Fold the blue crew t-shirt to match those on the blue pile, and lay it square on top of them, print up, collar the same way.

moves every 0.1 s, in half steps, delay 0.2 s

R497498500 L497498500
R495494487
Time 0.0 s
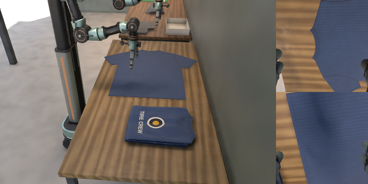C535 R493681588500600500516500599126t500425646i512574647m488574647e416640599 L540660717500600500484500401126t500575645i512426647m488426647e465627728

R492490470
R491486452
R487484441
R486482431
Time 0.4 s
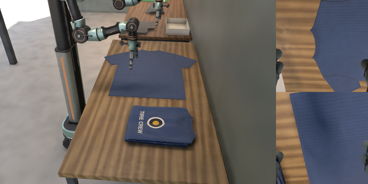C535 R492679582500600500516500599126t500425646i512574647m488574647e416639593 L540660717500600500484500401126t500575645i512426647m488426647e465627728

R484478424
R484476418
R484476413
R483474408
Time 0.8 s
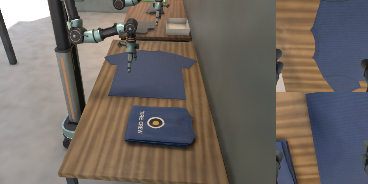C535 R490675567500600500516500599126t500425646i512574647m488574647e413634577 L540660717500600500484500401126t500575645i512426647m488426647e465627728

R483474406
R483474406
R483474406
R481472404
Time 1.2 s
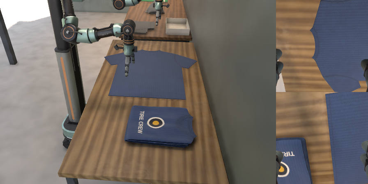C535 R487671550500600500516500599126t500425646i512574647m488574647e410627564 L540660717500600500484500401126t500575645i512426647m488426647e465627728

R483472408
R483474414
R484476418
R484476424
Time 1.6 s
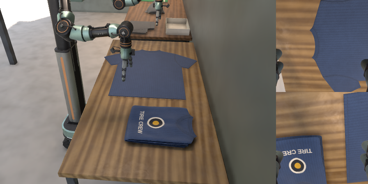C535 R484666528500600500516500599126t500425646i512574647m488574647e408614550 L540660717500600500484500401126t500575645i512426647m488426647e465627728

R484480432
R487482441
R490482449
R492486468
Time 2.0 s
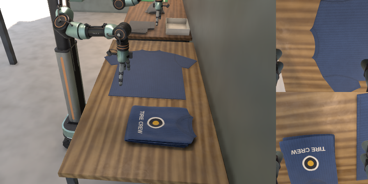C535 R482662514500600501516499599126t500425646i512574647m488574647e408609546 L540660717500600500484500401126t500575645i512426647m488426647e465627728

R494492486
hold
hold
hold
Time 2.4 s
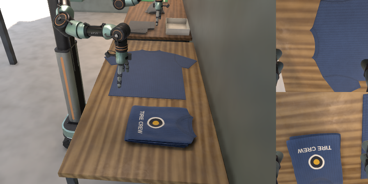C535 R481660508500600500516500599126t500425646i512574647m488574647e410606544 L540660717500600500484500401126t500575645i512426647m488426647e465627728

hold
hold
R496496504
R496496507
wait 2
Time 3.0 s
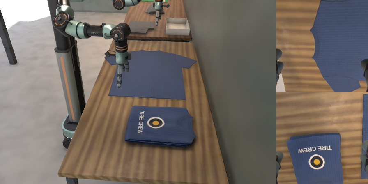C535 R481660508500600500516500599126t500425646i512574647m488574647e409606544 L540660717500600500484500401126t500575645i512426647m488426647e465627728

hold
B502497500
B508487500
B516473500
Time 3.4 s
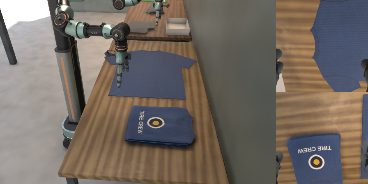C535 R480660508500600500516500599126t500425646i512574647m488574647e409606544 L540660717500600500484500401126t500575645i512426647m488426647e465627728

B523460500
B527452500
B529450500
B527455500
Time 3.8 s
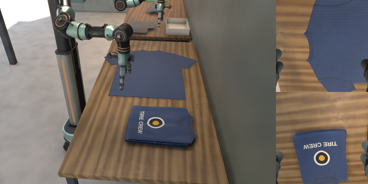C535 R486660494500600500516500599126t500425646i512574647m488574647e416606529 L545660702500600500484500401126t500575645i512426647m488426647e471627712

B520465500
B513477500
hold
hold
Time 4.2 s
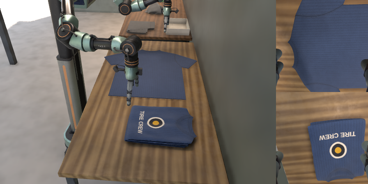C535 R494661474500600501516499599126t500425646i512574647m488574647e421606511 L553660682499600501484501401126t500575645i512426647m488426647e477628696

hold
hold
hold
R501506490
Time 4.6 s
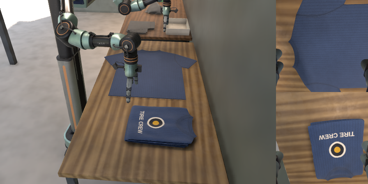C535 R492659478500600500516500599126t500425646i512574647m488574647e421606511 L551660686500600500484500401126t500575645i512426647m488426647e477628696

hold
hold
hold
hold
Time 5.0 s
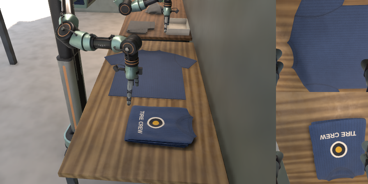C535 R493661475500600501516500599126t500425646i512574647m488574647e422606511 L552660683500600500484500401126t500575645i512426647m488426647e478627695

R493496519t500501500i500499500m500499500 L487506505499506499500t500499500i500501500m500501500
R489500529500502500500t500504501i500497501m500497501 L480514500499510499500t500496501i500503501m500503501
R485500536500504500500t500503500i500498500m500498500 L473518502499514499500t500497500i500503500m500503500
R484500540t500506502i500495501m500495501 L470518505499514499500t500494502i500505502m500505502
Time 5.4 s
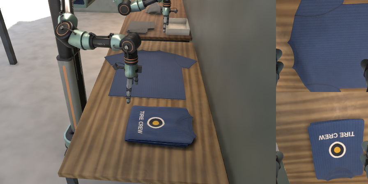C535 R492660479500600500517500599126t500426646i512573647m488573647e419606511 L550661684500600500480500402126t500574646i512427647m488427647e475629696

R483498547500502500500t500501499i500498499m500498499 L465520508500516497500t500498499i500502499m500502499
R483500550500504500500t500506501i500496501m500496501 L465522508500518497500t500494501i500504501m500504501
R481502551t500516503i500488503m500488503 L462524508497520497500t500484504i500512503m500512503
R481504551501504499500t500503499i500496499m500496499 L463526506497520497500t500498499i500503499m500503499
